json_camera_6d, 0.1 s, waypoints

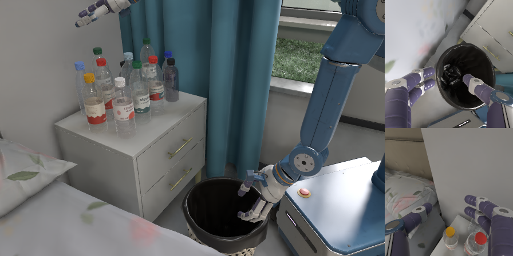R -316 -315 864, -89 43 15, -11 -52 84, 55, tips 0 -37 145, 12 35 146, -12 35 146. L 139 202 797, -49 60 63, -1 -73 68, 49, tips 0 34 146, 12 -33 147, -12 -33 147. Camera 1045, 0 -85 -53
{"right": {"position": [-0.316, -0.315, 0.864], "rotation": [-0.440, -0.737, -0.513, -0.106, -0.524, 0.845], "gripper": 0.055, "thumb": [0.000, -0.037, 0.145], "index": [0.012, 0.035, 0.146], "middle": [-0.012, 0.035, 0.146]}, "left": {"position": [0.139, 0.202, 0.797], "rotation": [-0.870, -0.331, -0.366, -0.011, -0.729, 0.684], "gripper": 0.049, "thumb": [0.000, 0.034, 0.146], "index": [0.012, -0.033, 0.147], "middle": [-0.012, -0.033, 0.147]}}

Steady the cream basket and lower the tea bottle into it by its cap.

{"right": {"position": [-0.317, -0.283, 0.883], "rotation": [-0.442, -0.733, -0.518, -0.111, -0.528, 0.842], "gripper": 0.056, "thumb": [0.000, -0.037, 0.145], "index": [0.012, 0.036, 0.146], "middle": [-0.012, 0.036, 0.146]}, "left": {"position": [0.138, 0.233, 0.817], "rotation": [-0.870, -0.330, -0.366, -0.011, -0.729, 0.684], "gripper": 0.049, "thumb": [0.000, 0.034, 0.146], "index": [0.012, -0.033, 0.147], "middle": [-0.012, -0.033, 0.147]}}
